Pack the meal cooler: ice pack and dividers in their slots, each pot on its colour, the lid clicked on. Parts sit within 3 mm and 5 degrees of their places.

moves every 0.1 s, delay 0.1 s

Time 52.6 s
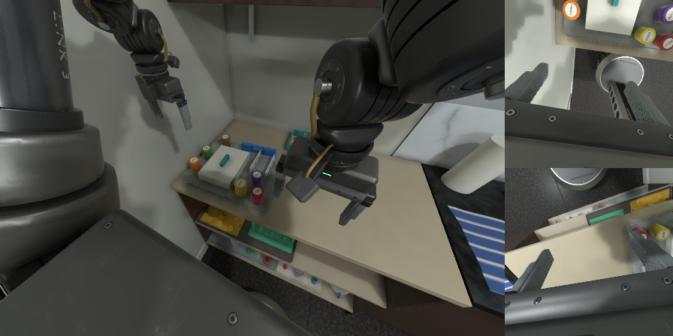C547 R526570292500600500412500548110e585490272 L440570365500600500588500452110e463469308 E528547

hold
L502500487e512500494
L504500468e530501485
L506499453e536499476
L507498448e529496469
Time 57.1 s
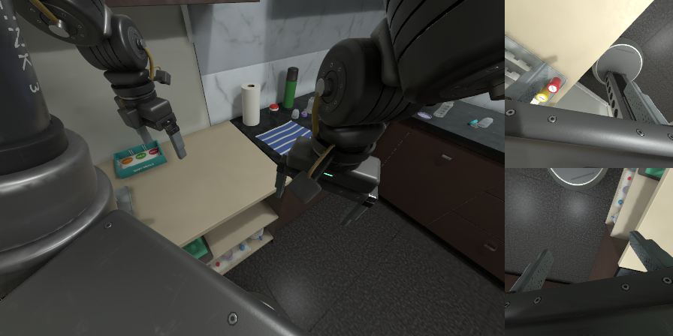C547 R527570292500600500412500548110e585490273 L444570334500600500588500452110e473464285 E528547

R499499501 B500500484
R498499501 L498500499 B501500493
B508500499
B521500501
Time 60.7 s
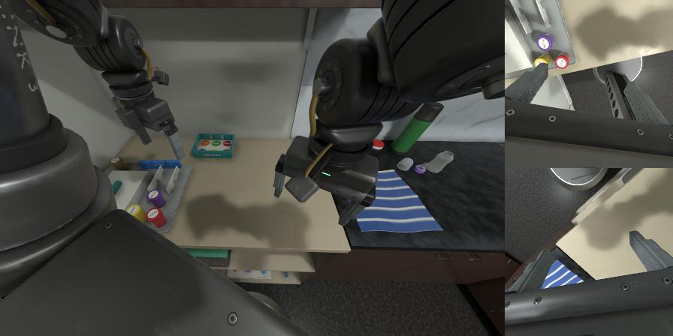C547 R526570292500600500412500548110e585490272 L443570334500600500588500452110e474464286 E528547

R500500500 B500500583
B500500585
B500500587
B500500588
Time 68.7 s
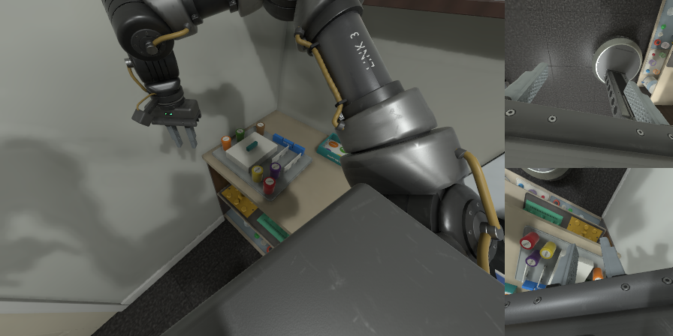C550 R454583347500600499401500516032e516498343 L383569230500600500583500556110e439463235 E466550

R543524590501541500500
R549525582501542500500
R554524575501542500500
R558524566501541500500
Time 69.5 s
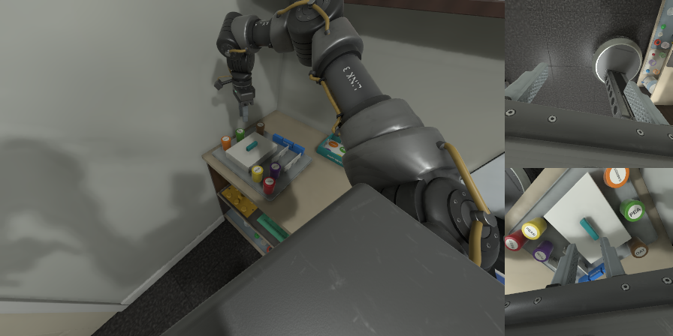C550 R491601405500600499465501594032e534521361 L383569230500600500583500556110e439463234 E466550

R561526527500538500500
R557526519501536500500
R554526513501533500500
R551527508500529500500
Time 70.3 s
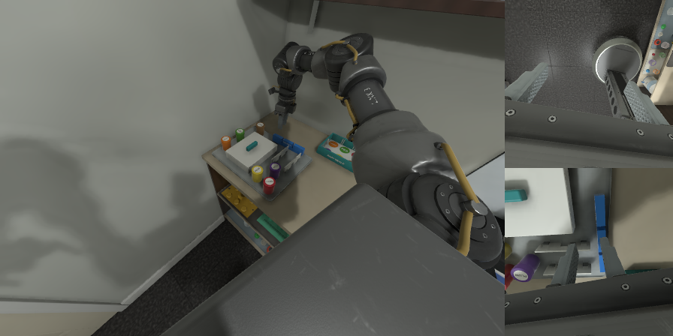C550 R536623421500600500556501583032e561539366 L383569230500600500583500556110e439463234 E466550

R519515497
R509508498
hold
hold
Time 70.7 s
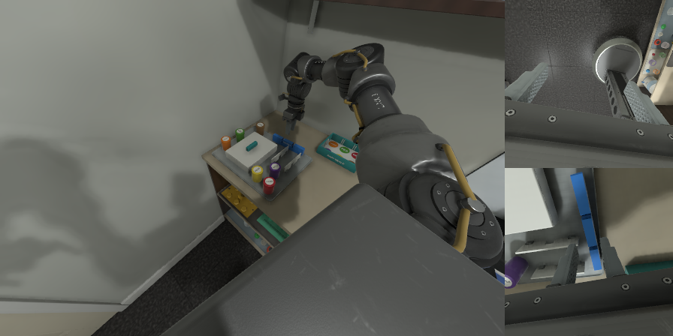C550 R547631420500600499565501576032e568543365 L383569230500600500583500556110e439463234 E466550

hold
hold
hold
R499499500
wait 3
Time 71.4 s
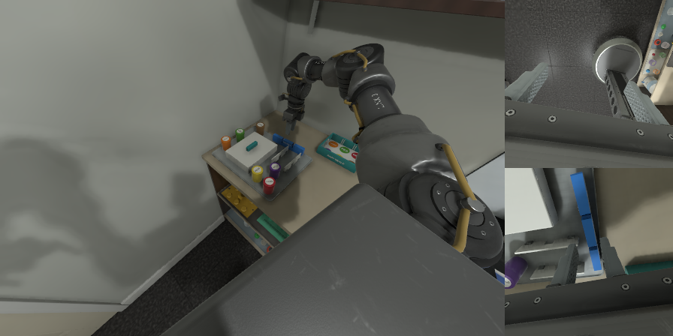C550 R547631420500600500564500577032e568543365 L383569230500600500583500556110e439463234 E466550

R502509499501501500500
R504519497501502500500
R504527497
R502529499500501500500
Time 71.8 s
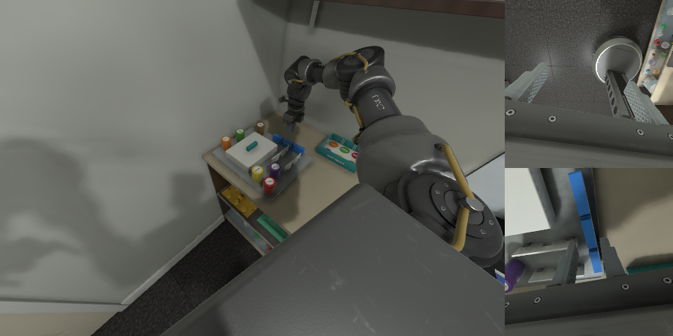C550 R548634419500600500565500576032e569544365 L383569230500600500583500556110e439463235 E466550

R500530500
R499529500
R499523500
R500517499
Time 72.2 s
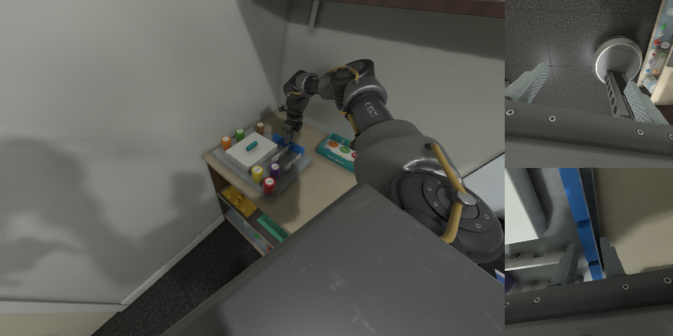C550 R548646419500600500566500575032e568552365 L383569230500600500583500556110e439463234 E466550

R501509500
hold
R500500500
hold
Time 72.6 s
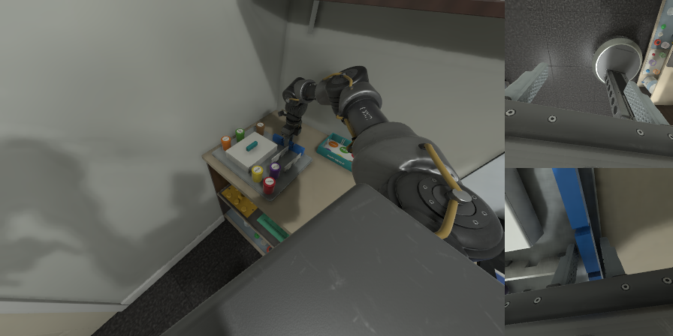C550 R548651419500600500566500575032e566555366 L383569230500600500583500556110e439463234 E466550

hold
R500500500500500500480
hold
hold
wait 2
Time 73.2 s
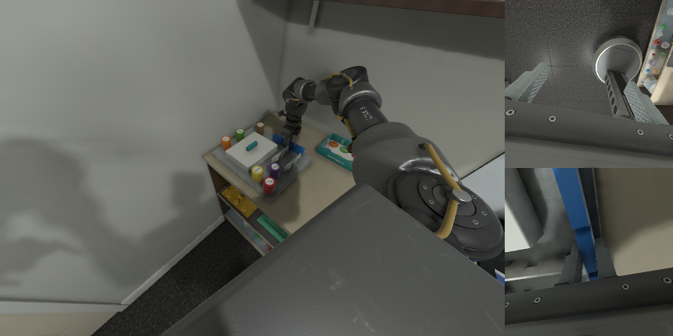C550 R548651419500600500566500575018e566555366 L383569230500600500583500556110e439463234 E466550

hold
R501493500
R502481500
R513469498
R531463494500501500500
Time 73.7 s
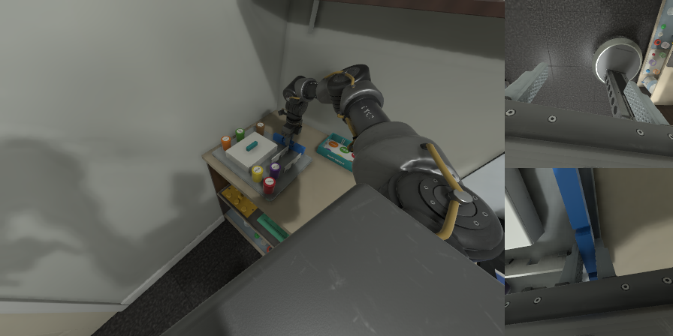C550 R548648419500600500566500575018e568553365 L383569230500600500583500556110e439463234 E466550

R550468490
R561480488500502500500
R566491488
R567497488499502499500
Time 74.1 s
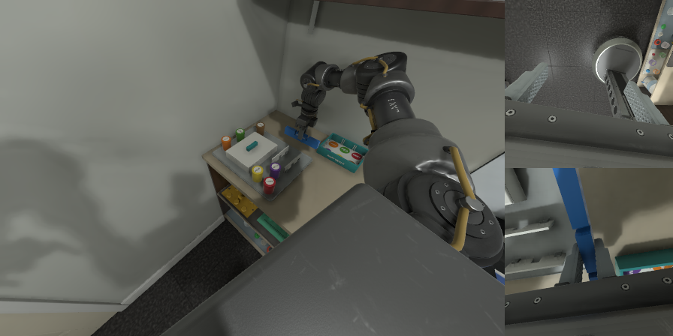C550 R565636416500600501567499574018e584545361 L383569230500600500583500556110e439463235 E466550

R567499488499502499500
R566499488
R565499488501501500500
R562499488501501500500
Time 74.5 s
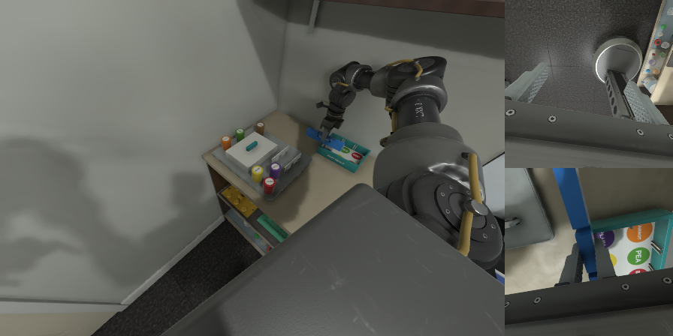C550 R592636411501600500569500573018e599546353 L383569230500600500583500556110e439463234 E466550

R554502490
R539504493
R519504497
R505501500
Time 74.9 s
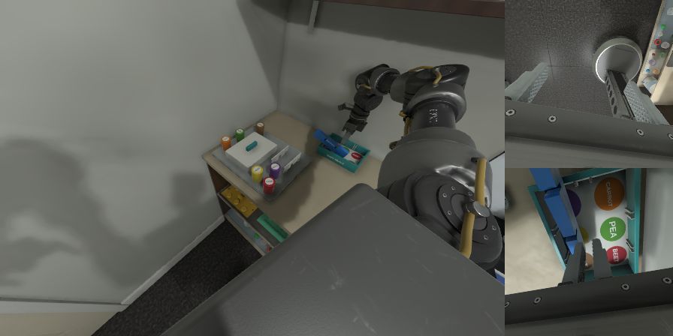C550 R614636407500600501569500572012e606548349 L383569230500600500583500556110e439463235 E466550

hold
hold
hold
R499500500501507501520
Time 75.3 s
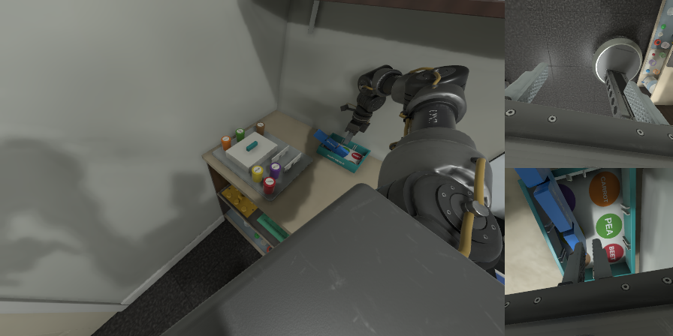C550 R616637407500600501569499572012e607548349 L383569230500600500583500556110e439463234 E466550

R498499500501515502500
R497499500501519502500
R497499500501519502500
R497499500501519502500
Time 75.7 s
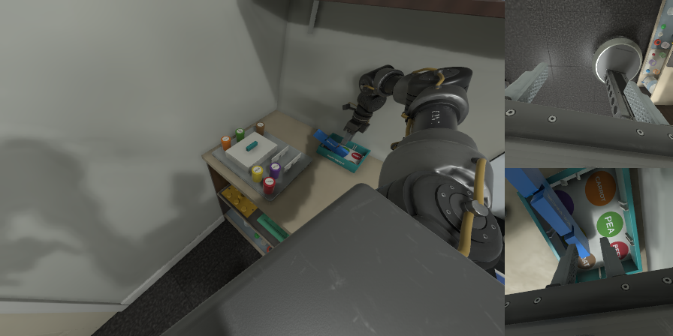C550 R615636407499600502580500560032e608548348 L383569230500600500583500556110e439463234 E466550

R497499500501519502500
R497499501501518502500
R497499500501518502500
R497499500501519502500
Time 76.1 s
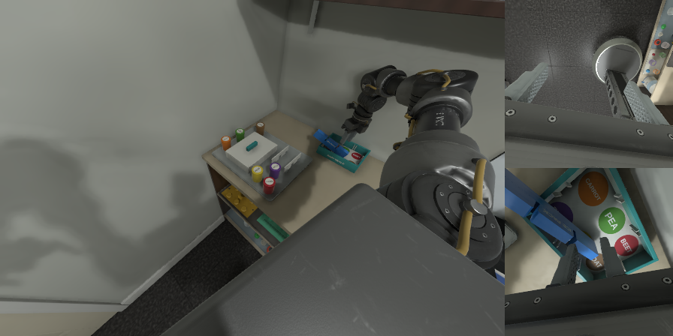C550 R614636407497600504593502537032e610549346 L383569230500600500583500556110e439463234 E466550

R497499500500519502500
R497499500500518503500
R497499500500518503500
R497499500501519503500
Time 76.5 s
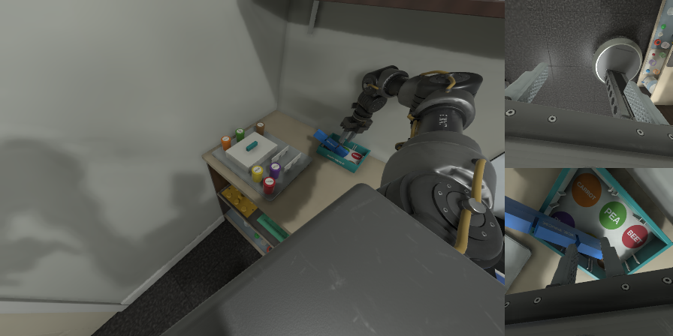C550 R612636407495600505599504512032e611550345 L383569230500600500583500556110e439463234 E466550

R497499500500519503500
R497499500500519503500
R497499501500518503500
R497499501500518503500
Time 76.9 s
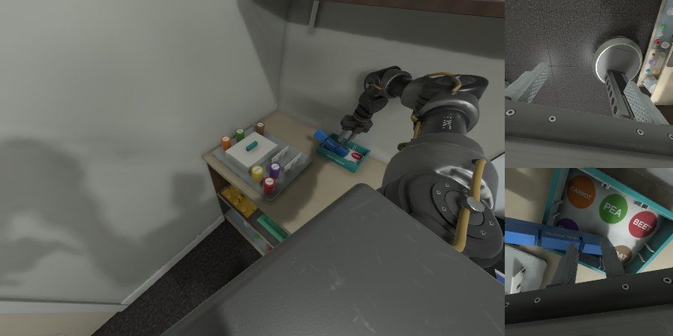C550 R611636407492599507599509485032e613550344 L383569230500600500583500556110e439463234 E466550

R497499500500519503500
R497499500500519503500
R498499500500518503500
R497499500499518503500
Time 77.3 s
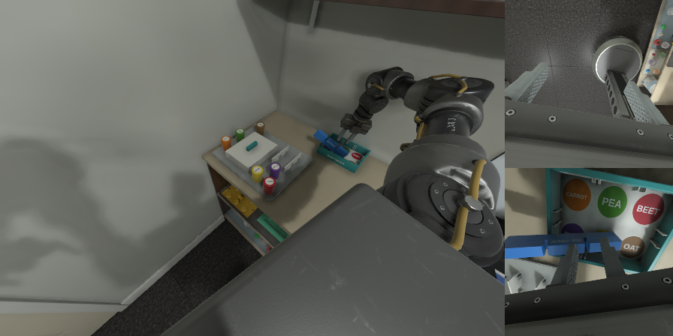C550 R610635408491599510591512460032e615551342 L383569230500600500583500556110e439463234 E466550

R497499500499519504500
R496499500499519504500
R497499500500518504500
R497499500499518504500
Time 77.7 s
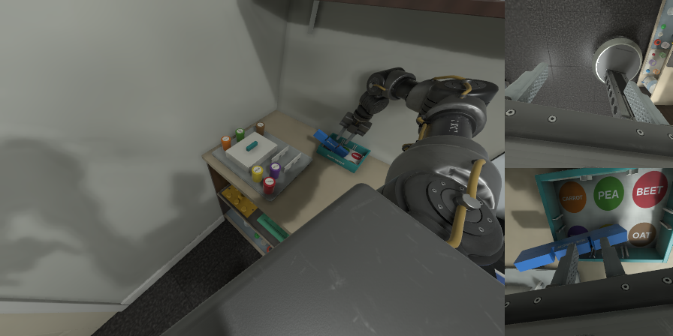C550 R609635408488599511577516438032e616551341 L383569230500600500583500556110e439463234 E466550

R497499500499518504500
R497499501499518504500
R497499501499518504500
R497499500499518504500
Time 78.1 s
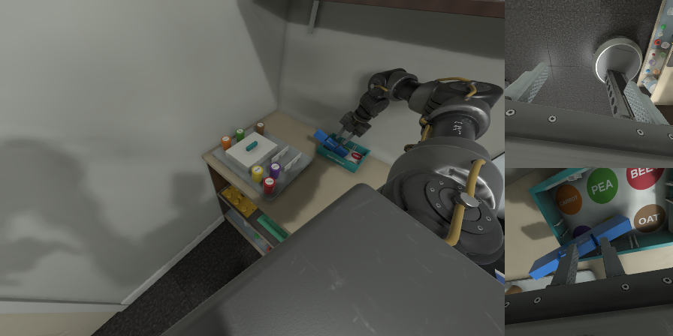C550 R608635408486598513560519422032e618552339 L383569230500600500583500556110e439463234 E466550

R497499500499518504500
R497499500498518504500
R497499500498518505500
R497499500498518505500
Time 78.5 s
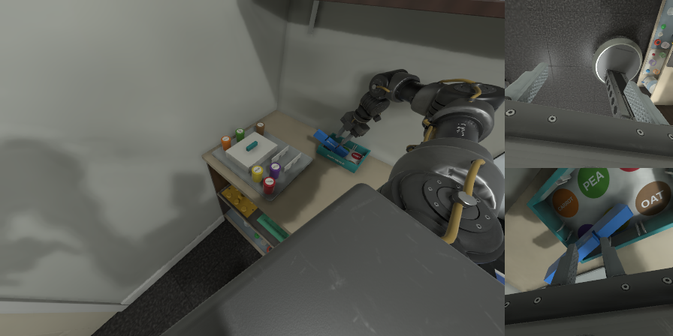C550 R607634408484598516534520408032e619552338 L383569230500600500583500556110e439463234 E466550

R497499500499518505500
R497499500498518505500
R497499500498519505500
R497499501498518505500
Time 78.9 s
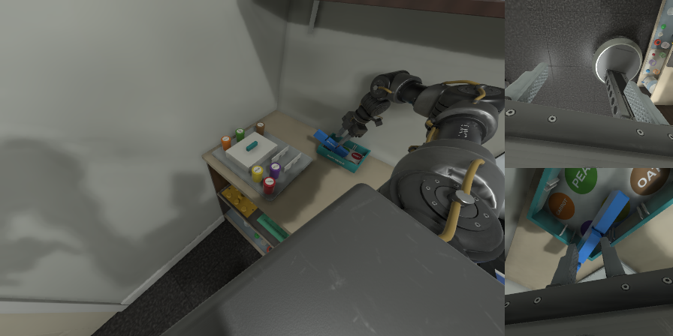C550 R606634408482597517509519402032e620552337 L383569230500600500583500556110e439463234 E466550

R497499500498518505500
R497499500498518505500
R497499500498518505500
R497499500497517505500
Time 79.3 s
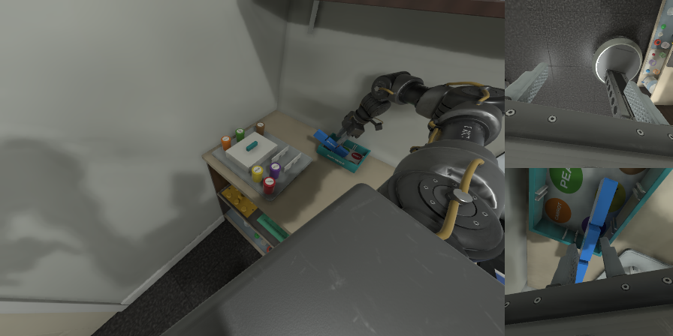C550 R604634408480596519485516402032e621552335 L383569230500600500583500556110e439463234 E466550

R497499500497517505500
R497499500497518505500
R497499500498518506500
R497499500498518506500
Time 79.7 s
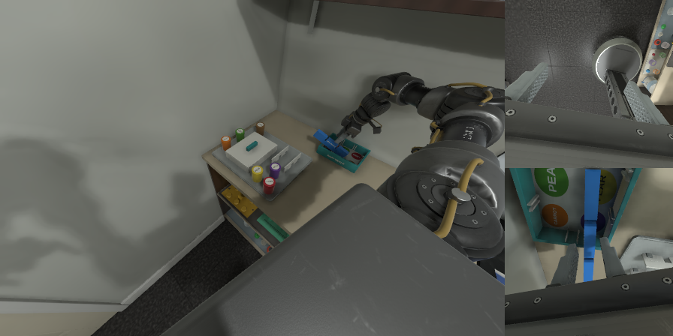C550 R603634409478595521458510410032e622553334 L383569230500600500583500556110e439463234 E466550

R498499500497516506500
R498499500498510504500
R499500500499504501500
hold
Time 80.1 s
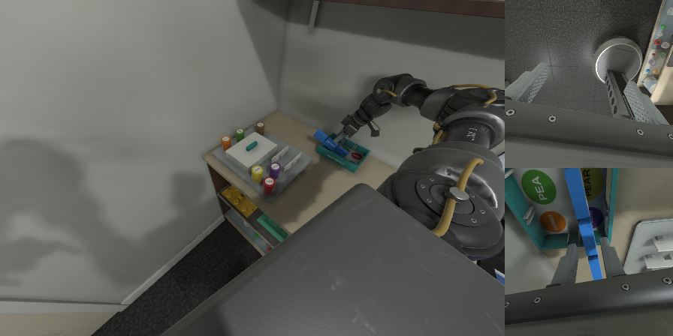C550 R602633409476594523440504420032e623553333 L383569230500600500583500556110e439463235 E466550

hold
hold
hold
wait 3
R498509503
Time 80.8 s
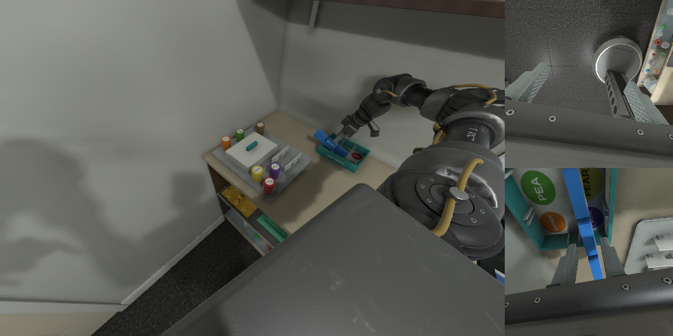C550 R602633409476594523438504421032e623553333 L383569230500600500583500556110e439463234 E466550

R495519505
R494522506
R495519505
R496513504501500500500
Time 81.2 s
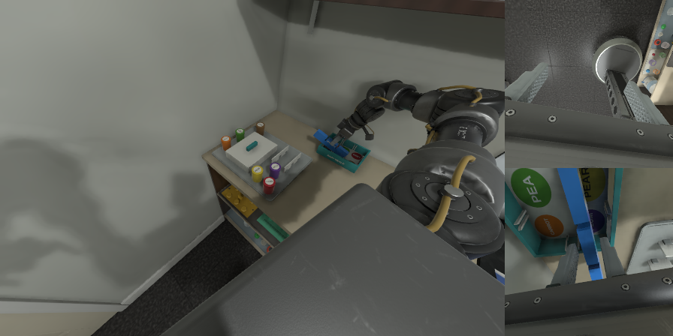C550 R601640411476594523438503421032e621554336 L383569230500600500583500556110e439463234 E466550

R497509503
R499504501
hold
hold
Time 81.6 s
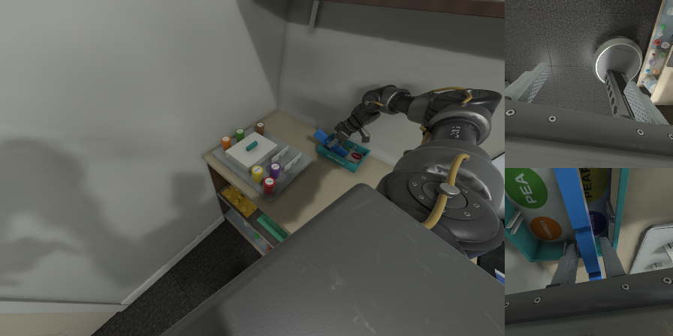C550 R600644412476594523439504421032e620555337 L383569230500600500583500556110e439463234 E466550

R500500500500500500480
hold
hold
hold
hold
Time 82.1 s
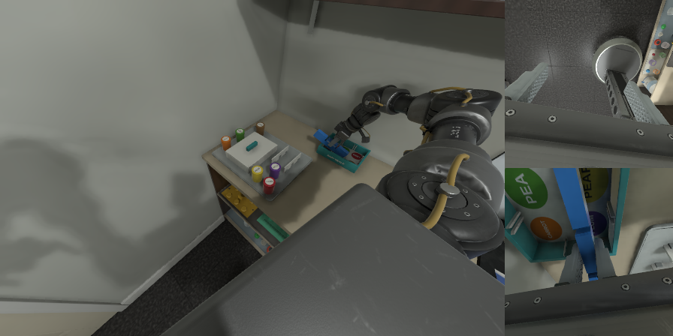C550 R600644412476594523439504421018e620555337 L383569230500600500583500556110e439463234 E466550

hold
R500498500
R500493500499501499500
R500487499497502497500
R504484498494503495500
R509483496491504492500e486492514
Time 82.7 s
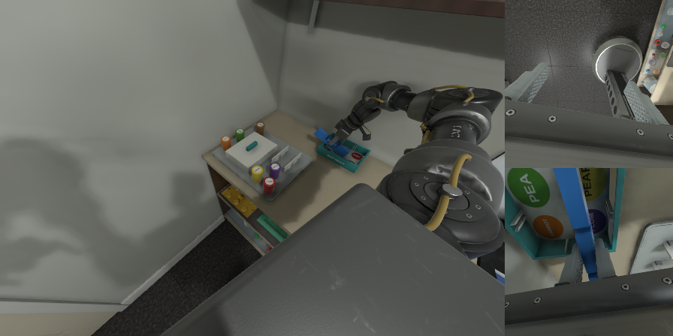C550 R600641411479595521437503422018e619554338 L383569230500600500583500556110e439463234 E466550

R518486493488505490500e481492520
R524490492488505489500e479493520
R529496490489505490500
R530499490491504491500
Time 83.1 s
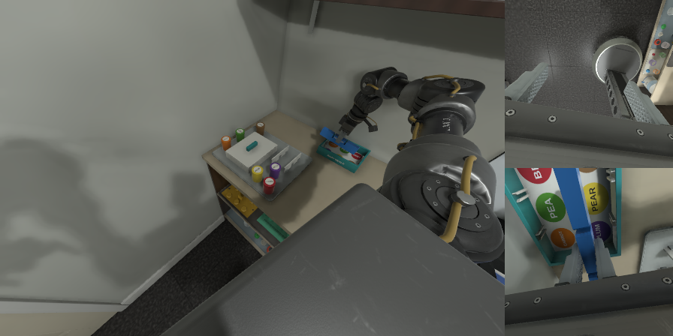C550 R608636409492599508432500426018e613552344 L383569230500600500583500556110e439463234 E466550

R526503492494503494500
R517504495497502496500
R509503497
hold
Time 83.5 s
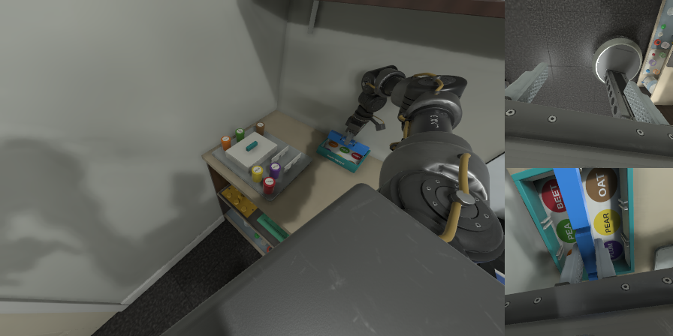C550 R616637406500600500430500429018e608552348 L383569230500600500583500556110e439463234 E466550

hold
hold
R500507500
R499515501
R499519500
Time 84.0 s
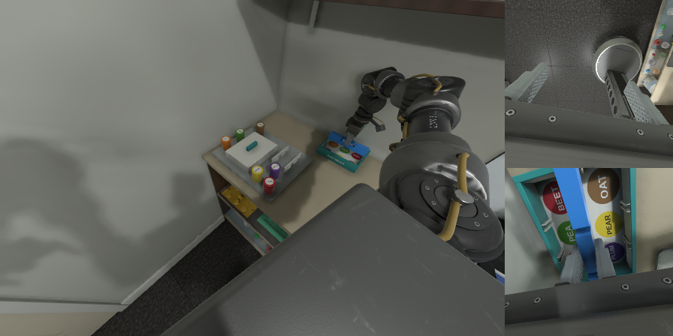C550 R617638406500600500430500429018e608553348 L383569230500600500583500556110e439463234 E466550

R499519500
R500519500
R500518500
R500514500
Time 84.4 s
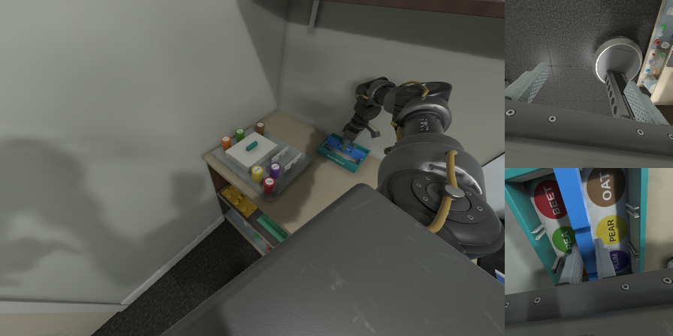C550 R617647406500600500430500429018e606556349 L383569230500600500583500556110e439463234 E466550

R500511500
hold
hold
R500500499
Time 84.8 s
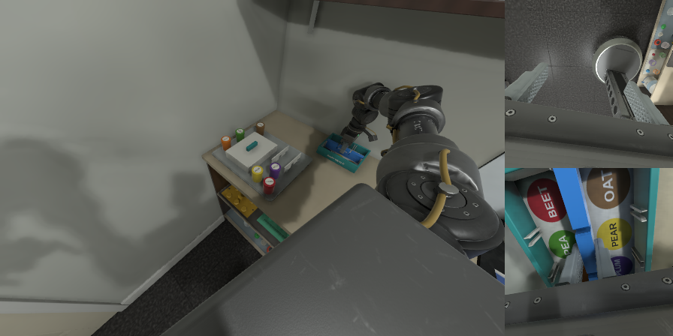C550 R617651406500600500430500429018e604559350 L383569230500600500583500556110e439463234 E466550

hold
hold
R500500499499500501514
hold
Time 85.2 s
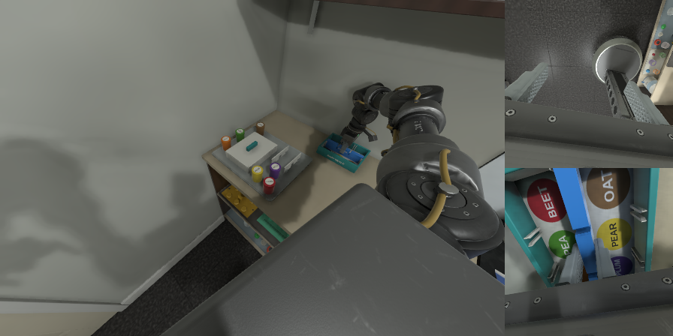C550 R617651406500600500430500429018e605559350 L383569230500600500583500556110e439463234 E466550

R500500500500500500500
hold
R500494500
R500483500
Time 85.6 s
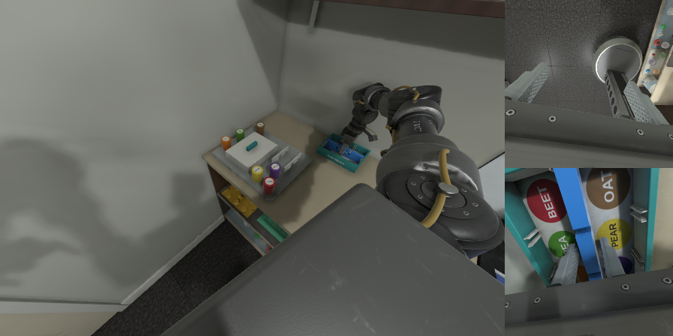C550 R617651406500600500430500429032e604559350 L383569230500600500583500556110e439463234 E466550

R498471499500498500500
R494462497500495500500
R480465492500487500500
R461476485500477500500
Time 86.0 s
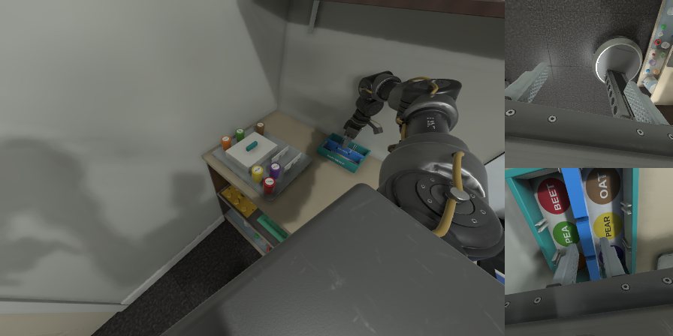C550 R615639405500600500433500426032e607554348 L383569230500600500583500556110e439463234 E466550

R447488480499469500500
R442495479499464500500e507494494
R443499480500461500500e501495498
R445500480500460500500
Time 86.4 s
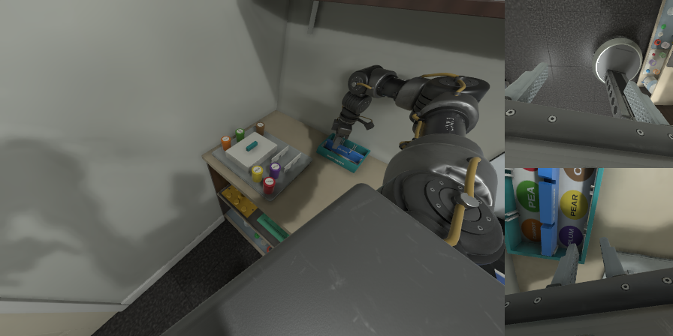C550 R598635399500600500464500407032e613551344 L383569230500600500583500556110e439463235 E466550

R447500480499460501500
R447500480499460501500
R445501480499461500500
R443501479499461500500e478491516
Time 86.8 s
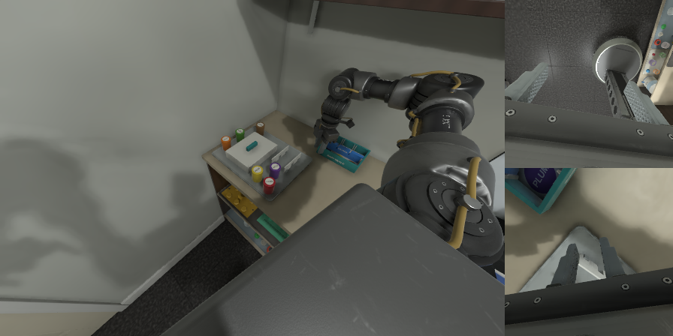C550 R573634391500600500526500403032e611550346 L383569230500600500583500556110e439463235 E466550

R441500479499464500500e474490519
R443499479500470501500e471489518
R451502481500478501500e473495516
R464505486500488501500
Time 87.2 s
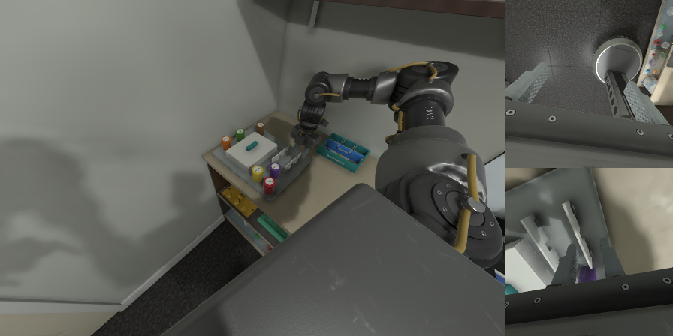C550 R551635382501600500567500425032e601546353 L383569230500600500583500556110e439463234 E466550

R478505491
R491503496
R498501499499500500500
R500500500
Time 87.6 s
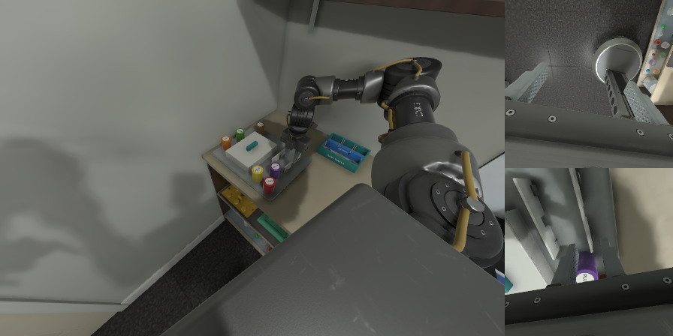C550 R543636379500600500571500430032e594546356 L383568230500600500583500556110e439463234 E466550

hold
R500501500
R499511501
R499522501
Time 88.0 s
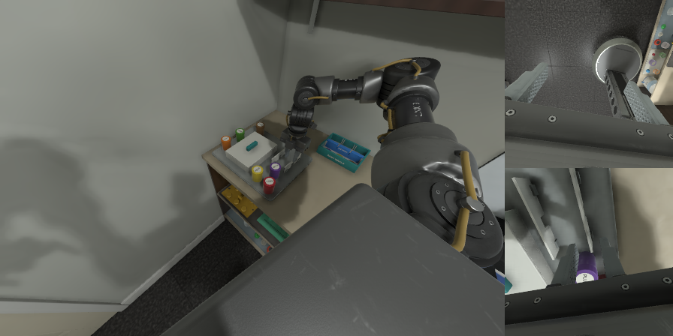C550 R543636379500600500571500430032e594546357 L383568230500600500583500556110e439463234 E466550

R499529501
R500528501
R500523500
R500517499
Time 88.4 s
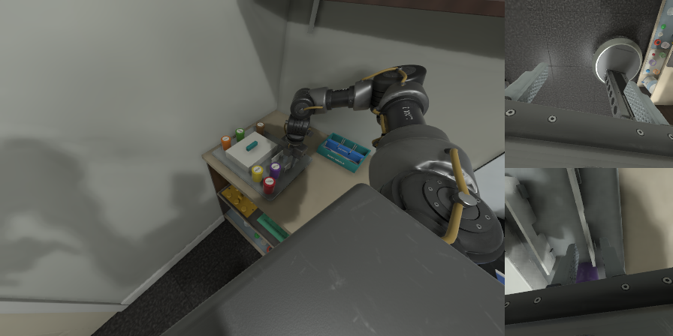C550 R542647380500600499571499430032e592550358 L383568230500600500583500556110e439463234 E466550

R500509499
hold
hold
R500500500501500500468
hold
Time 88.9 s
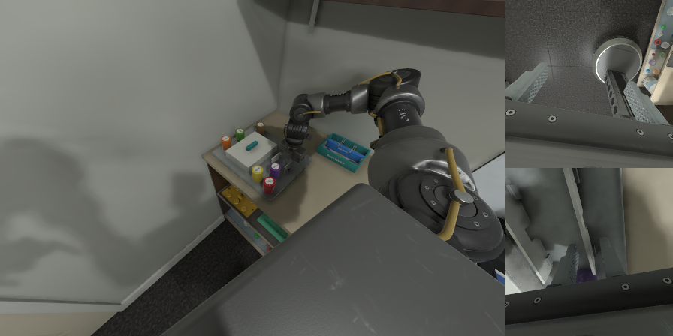C550 R542651380500600500571499430032e591553358 L383568230500600500583500556110e439463234 E466550

R500500500500500500500
hold
hold
hold
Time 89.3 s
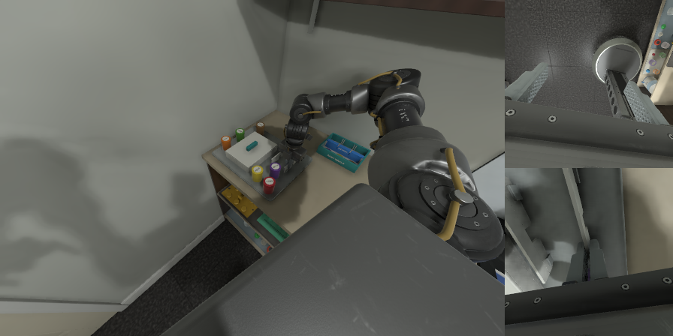C550 R542651380500600500571500430004e591553358 L383568230500600500583500556110e439463234 E466550

R501498500
R505489501
R513480502
R532476506
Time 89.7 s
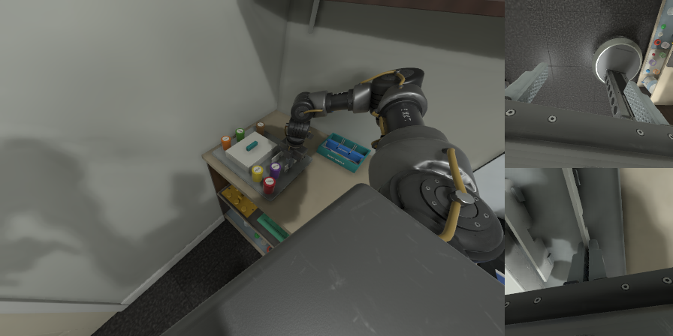C550 R544648380500600500571500430003e592552357 L383568230500600500583500556110e440463234 E466550

R553478509
R564480513e542493473
R567483514
R567485515
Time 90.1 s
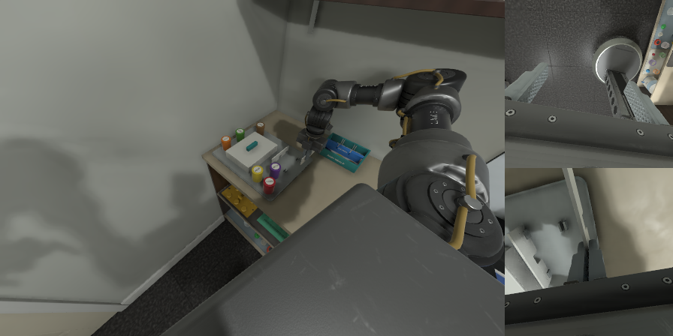C550 R564640384500600500571500430003e605549350 L383569230500600500583500556110e439463235 E466550

R567487515
R567488514
R567491514
R567496514
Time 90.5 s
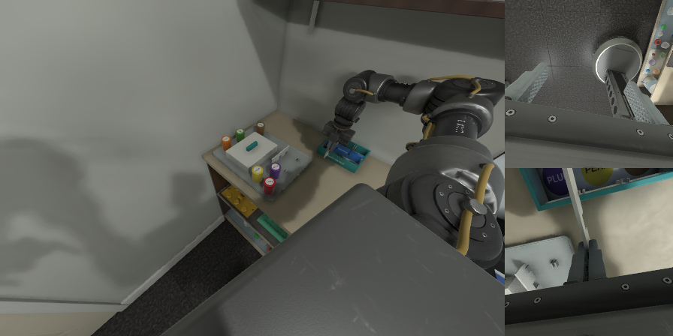C550 R591634390500600500572500430003e618550339 L383569230500600500583500556110e439463234 E466550

R563501513501501499500
R548506511
R533509508
R516507505
